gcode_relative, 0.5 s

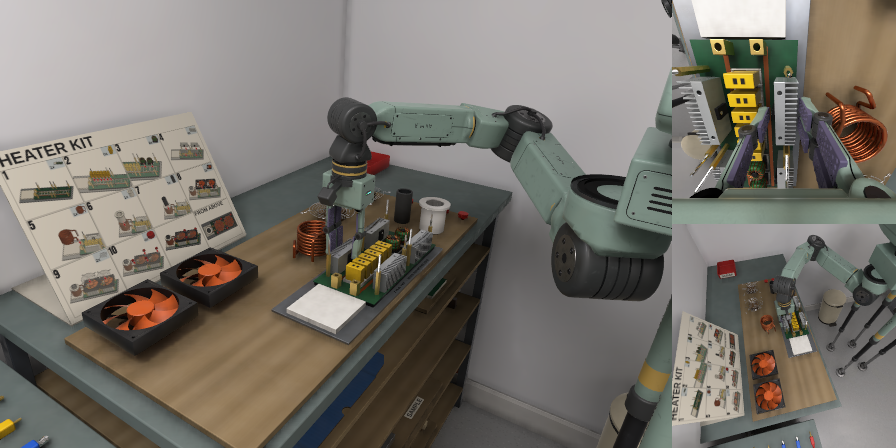R 654 9 73, 0 0 -100, 100 3 0, 37. Base. Camera 203 724 514, 50 -75 -42, -82 -57 4

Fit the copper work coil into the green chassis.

G91 G1 X0.0 Y-0.1 Z17.7 A0.0 B0.0 C0.0 S36.9
